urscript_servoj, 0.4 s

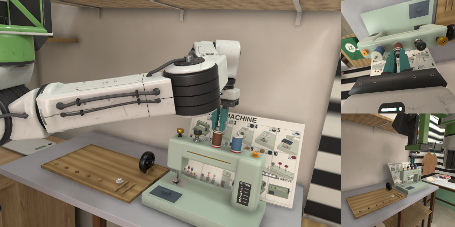R joints 60 101 -82 92 101 -97 27, 870 -201 281, 0 -1 -100, -12 99 -1, 14. Torso joints 419. Base. Camera 126 -556 540, 78 57 -27, 60 -79 6
servoj([1.0480, 1.7606, -1.4335, 1.6106, 1.7624, -1.7001, 0.4656])
rq_move(218)
set_torso([0.419])
set_base([0.000, 0.000, 0.0000])

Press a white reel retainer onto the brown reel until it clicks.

servoj([1.0467, 1.7626, -1.4274, 1.6052, 1.7685, -1.7087, 0.4624])
rq_move(235)
set_torso([0.418])
